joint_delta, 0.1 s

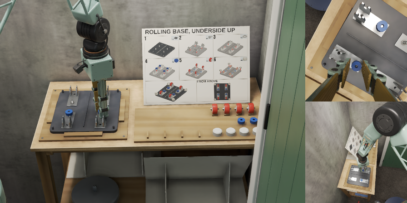R joints 33 42 121 0 17 -147, 574 -354 55, 0 0 -100, 92 40 0, 35. Torso joints 145. Base. Camera -916 -568 1145, 81 1 -58, 0 -100 -2

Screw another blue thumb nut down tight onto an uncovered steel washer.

R500500500500500504480 B500500500
